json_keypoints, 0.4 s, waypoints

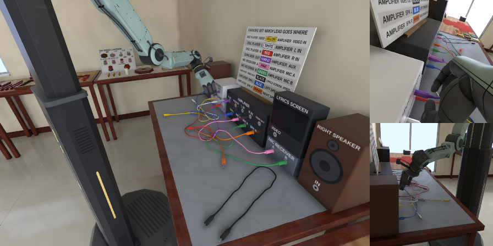R 648 -80 902, 28 -21 -94, -59 -81 0, 9, tips 22 36 129, 23 77 131, 8 52 89, -14 49 80. Base. Camera -220 -746 1310, 59 65 -49, 71 -70 -6
{"arm": {"points": [613.9, -55.1, 1014.5, 656.6, -68.0, 902.1, 639.4, -91.6, 902.1], "thumb": [22.3, 36.2, 128.9], "index": [23.3, 76.9, 131.0], "middle": [7.6, 52.1, 88.9], "ring": [-13.5, 48.9, 80.0]}, "base": [0.0, 0.0, 0.000]}

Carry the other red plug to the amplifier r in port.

{"arm": {"points": [560.9, -54.4, 1029.0, 604.5, -57.0, 916.3, 593.2, -84.2, 916.4], "thumb": [22.4, 36.1, 128.9], "index": [23.2, 76.4, 130.9], "middle": [7.5, 52.3, 89.2], "ring": [-13.5, 48.9, 80.1]}, "base": [0.3, 0.0, 0.000]}
